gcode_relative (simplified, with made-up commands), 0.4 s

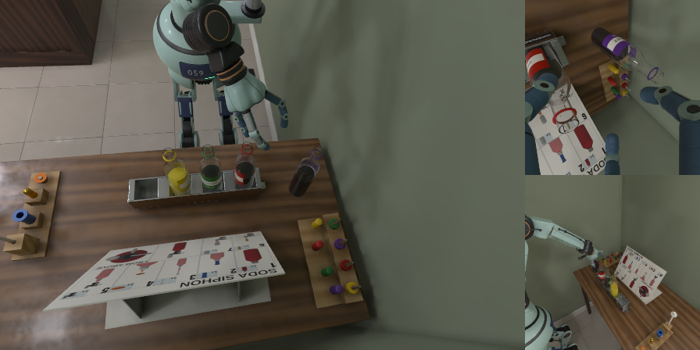R 509 162 275, 43 48 -77, 51 57 64, 94, tips 0 -76 146, 38 22 147, -39 22 147. Base. Camera 876 44 811, -43 15 -89, 14 99 10

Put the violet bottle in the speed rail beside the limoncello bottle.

G91 G1 X20.0 Y64.6 Z-12.3 A-0.5 B0.2 C12.4 S94.4
